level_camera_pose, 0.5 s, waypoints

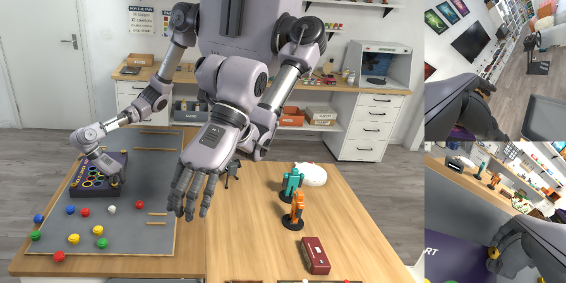R -341 773 999, -1 100 1, 98 1 -21, 19, tips 14 30 124, 22 64 125, 5 64 125, -11 40 60, -27 38 55. L -4 361 455, 0 100 0, 58 0 81, 96, tips 15 12 123, 26 -105 124, 5 -106 125, -16 -106 122, -40 -102 103. Base. Camera 1723, 3 48 87, 100 -7 0
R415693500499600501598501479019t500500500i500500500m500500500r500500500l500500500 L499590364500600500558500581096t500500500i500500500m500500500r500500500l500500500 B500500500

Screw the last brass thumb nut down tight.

R415693500500600500527500404004t502507498i500495499m500498499r500501497l500501497
